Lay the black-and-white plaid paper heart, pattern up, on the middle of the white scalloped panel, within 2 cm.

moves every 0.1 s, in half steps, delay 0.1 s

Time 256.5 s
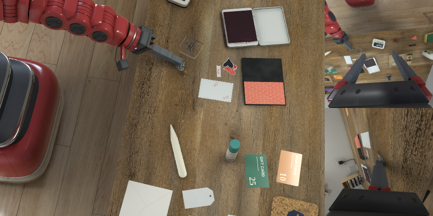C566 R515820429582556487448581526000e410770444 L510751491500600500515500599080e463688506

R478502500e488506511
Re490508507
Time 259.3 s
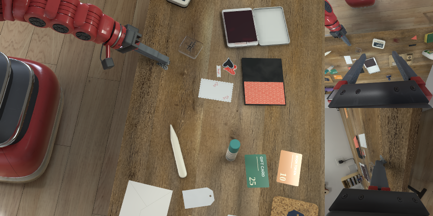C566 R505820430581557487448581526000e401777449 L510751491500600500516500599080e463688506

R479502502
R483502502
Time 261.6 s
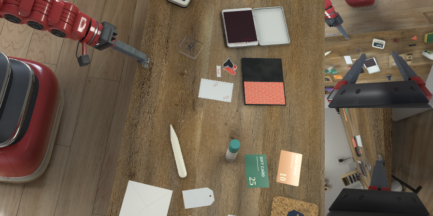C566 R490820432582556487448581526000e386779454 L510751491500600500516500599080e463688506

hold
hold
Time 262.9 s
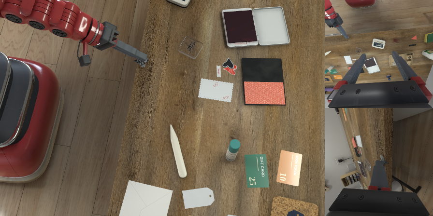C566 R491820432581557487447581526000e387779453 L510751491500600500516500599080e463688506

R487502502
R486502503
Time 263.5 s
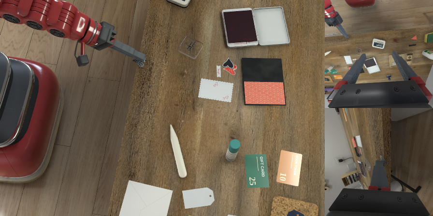C566 R490820432581557487448581526000e386779454 L510751491500600500516500599080e463688506

R496490500498498496500
R491478500495498489500
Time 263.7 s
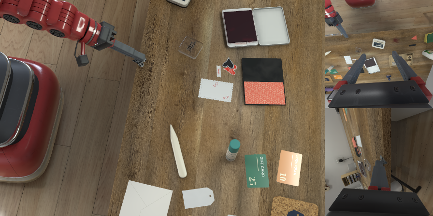C566 R490820432581557487448581526000e385779454 L510751491500600500516500599080e463688506

R471468501488498477500
R451468505485498465516
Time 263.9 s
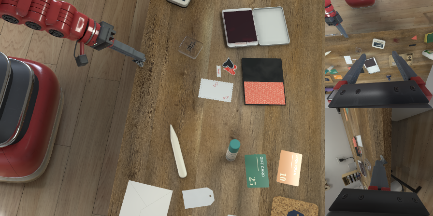C566 R489819432582555487449582525000e384780454 L510751491500600500516500599080e463688506

R437486505481496458500
R437502505479496455500
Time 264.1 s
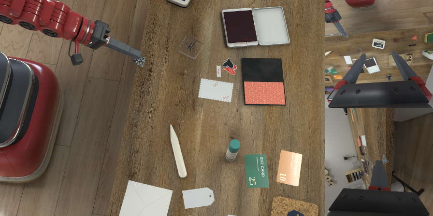C566 R487817432587548485456587521000e378781454 L510751491500600500516500599080e463688506

R449522501478496453500
R463536503477496451500
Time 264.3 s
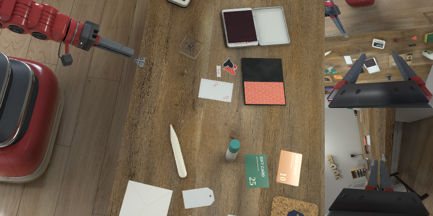C566 R482816433592536484466593516013e370785454 L509751491500600500516500599080e463688506

R484536499479494450500
R499530498481494454500
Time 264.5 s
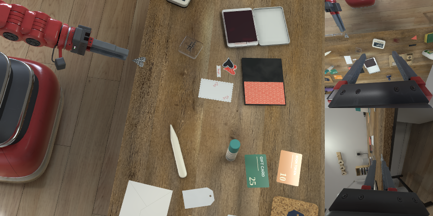C566 R479818433596523483479597509016e366790453 L509751491500600500516500599080e463688506

R516520492487494466500
R526512489
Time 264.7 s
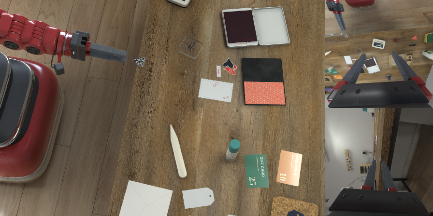C566 R479821433598509483491600503016e366795452 L510751491500600500516500599080e463688506

R530504489
R528502493
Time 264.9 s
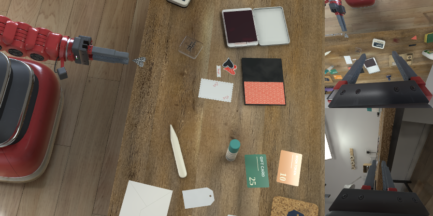C566 R481822432599502483498600500016e369798450 L510751491500600500515500599080e463688506

R521500496
R514498497
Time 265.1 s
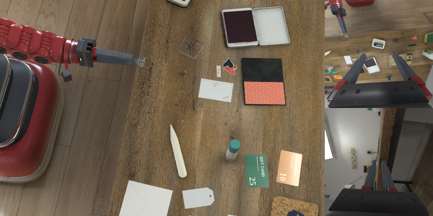C566 R483823432599500484500600500016e372799448 L510751491500600500516500599080e463688506

hold
hold
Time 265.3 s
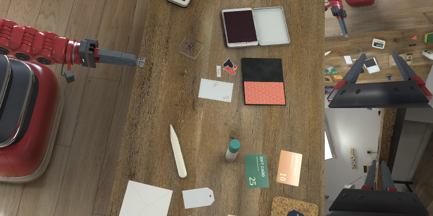C566 R485823432599500484500600500016e373799448 L510751491500600500516500599080e463688506

hold
hold
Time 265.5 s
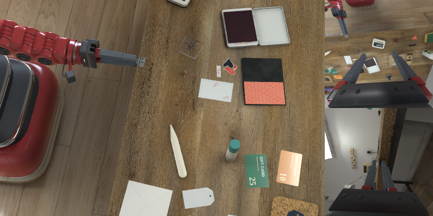C566 R485823431599500484500600500016e373799448 L510751491500600500516500599080e463688506

hold
hold
R497494499
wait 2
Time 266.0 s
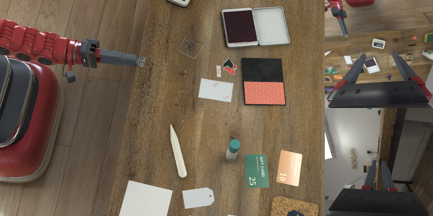C566 R485823431599501485499600500016e373799447 L510751491500600500516500599080e463688506

hold
hold
R499498498499500498484
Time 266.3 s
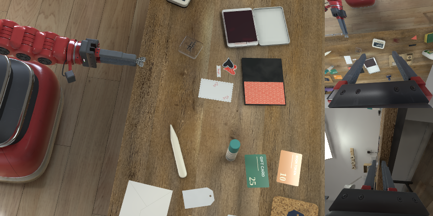C566 R485822431599501485499600500016e373799448 L510751491500600500516500599080e463688506

hold
hold
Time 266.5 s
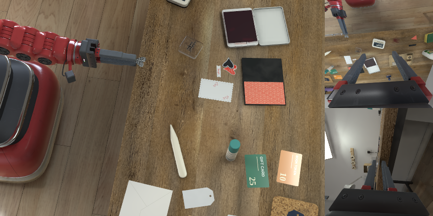C566 R485822431599500485500600500016e373799448 L510751491500600500516500599080e463688506

hold
hold
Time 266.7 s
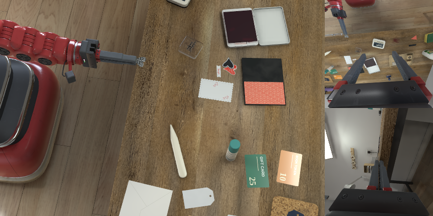C566 R485822431599500485500600500000e373799447 L510751491500600500516500599080e463688506

hold
R498494501
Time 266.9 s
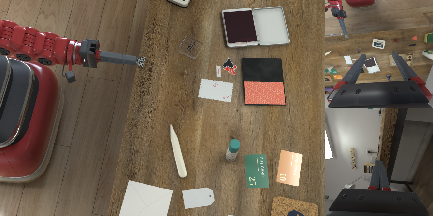C566 R485822431599500485500600500000e373799447 L510751491500600500516500599080e463688506

R497486499
R504470498502500504500
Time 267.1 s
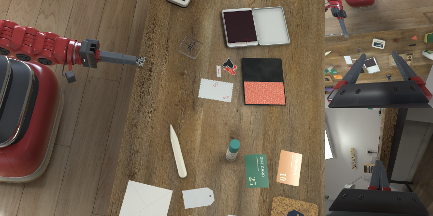C566 R485822431599500485500600500000e373799447 L510751491500600500516500599080e463688506

R512452492503500510500
R528442484504502521500
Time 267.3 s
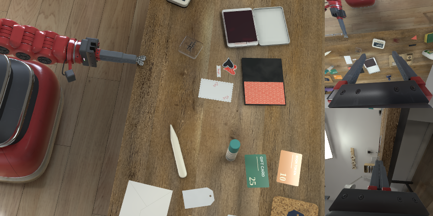C566 R486820431599501485499600500000e373799448 L510751491500600500516500599080e463688506

R546442472506502533500
R561450462506502542500
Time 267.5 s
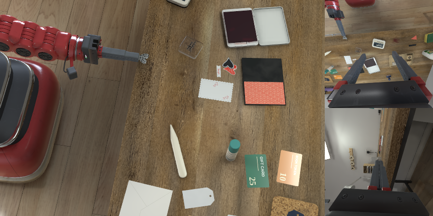C566 R488815430599507485494600501000e373797448 L509751491500600500516500599080e463688506

R570460458507502546500e584474457
R578468458508504547500e610466460
